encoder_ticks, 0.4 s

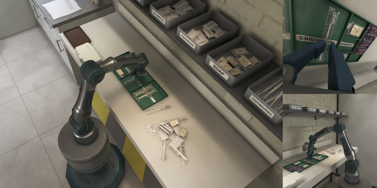R joints -7 17 101 24 62 -6, 535 149 49, 0 36 -93, -1 93 36, 14. Torso joints 18. Base. Camera -61 -843 1422, 32 49 -81, 84 -55 0
1972,2237,3198,2323,2748,1984,14,18,0,0,2048

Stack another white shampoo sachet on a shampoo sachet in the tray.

1874,2230,3094,2060,2859,2214,14,18,0,0,2048
